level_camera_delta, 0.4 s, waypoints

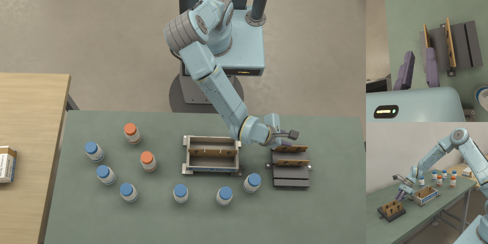R 320 1075 383, 80 60 -2, -3 0 -100, 22. Camera 1194, -2 92 39, 100 2 0

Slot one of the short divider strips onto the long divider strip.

R508506500500500500500
